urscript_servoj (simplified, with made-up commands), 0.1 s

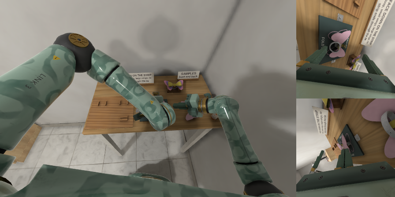R joints 17 18 -14 104 89 -87 -116, 472 -94 73, 27 78 -57, -20 -53 -82, 0. L joints 98 0 -125 109 74 -101 76, 455 13 84, 67 11 -73, 72 13 68, 110. Torso joints 337. Base. Head 7 53. Camera 140 9 560, 60 7 -80, 12 -99 0
right: servoj([0.3008, 0.3181, -0.2394, 1.8188, 1.5616, -1.5200, -2.0170])
right: rq_move(254)
left: servoj([1.7091, 0.0076, -2.1853, 1.9013, 1.2831, -1.7653, 1.3261])
left: rq_move(0)
set_torso([0.337])
set_base([0.000, 0.000, 0.0000])
set_head([0.1235, 0.9271])

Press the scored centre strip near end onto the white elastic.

right: rq_move(243)
left: servoj([1.6776, -0.0144, -2.2117, 1.8774, 1.2500, -1.7834, 1.3609])
set_base([0.000, 0.000, 0.0001])
set_head([0.1213, 0.9264])
